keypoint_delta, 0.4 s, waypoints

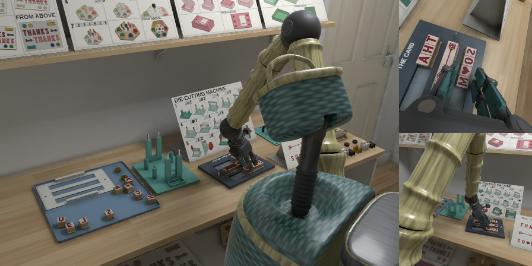R 233 852 1429, 41 85 34, 64 0 -77, 36. Camera 914, 1 45 89, 100 -3 0

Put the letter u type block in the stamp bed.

R461469481502500498500500496
